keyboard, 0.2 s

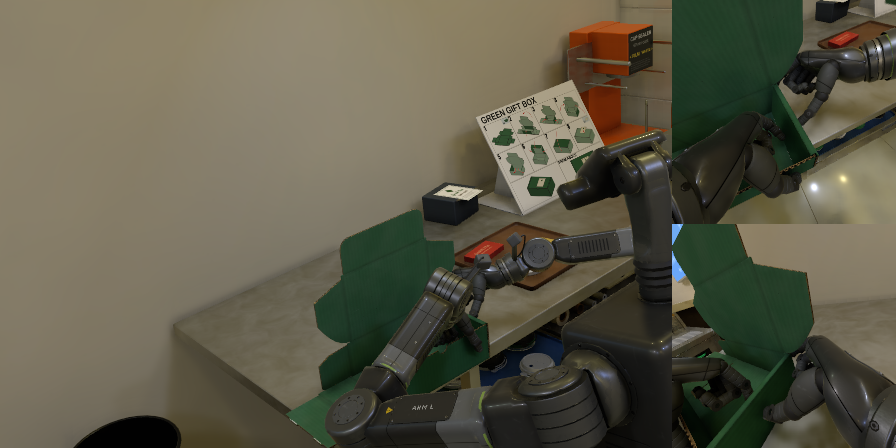R 115 852 1494, -61 57 -55, -75 -18 64, 56, tips 15 -2 124, 15 95 125, 6 44 75, -10 40 66, -22 39 60. L 132 872 1401, 40 91 13, 53 -11 -84, 38, tips 17 -11 123, 16 -83 126, 6 -44 70, -10 -41 62, -22 -40 57. Base. Camera 914, -6 38 92, 99 14 0

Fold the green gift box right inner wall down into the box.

R> s1 x1 L> d5 f3 w3 x3 thumb 0 1 1 index -1 0 1
